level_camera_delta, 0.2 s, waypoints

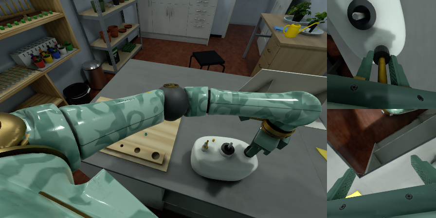R 369 408 -57, 0 100 0, -82 0 57, 110. L 308 445 224, 1 100 1, 68 -1 73, 30. Base. Head 35 47. Camera 598, 0 73 68, 100 0 0

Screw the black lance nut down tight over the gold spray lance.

R501501501500500500500 L499514500500531501470 B500500500
